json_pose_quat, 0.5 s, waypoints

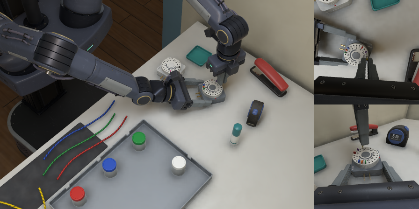R 623 138 823, 54 76 -36, 81 -58 0, 74. L 656 186 869, 0 0 -100, 36 93 0, 5. Camera 1037 -607 1966, -36 44 -82, 77 63 0
{"right": {"position": [0.623, 0.138, 0.823], "rotation": [0.259, -0.735, -0.376, -0.502], "gripper": 0.074}, "left": {"position": [0.656, 0.186, 0.869], "rotation": [0.002, -0.181, -0.983, 0.001], "gripper": 0.005}}

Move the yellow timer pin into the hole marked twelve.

{"right": {"gripper": 0.064}, "left": {"position": [0.656, 0.186, 0.867], "rotation": [0.002, -0.187, -0.982, 0.002], "gripper": 0.000}}
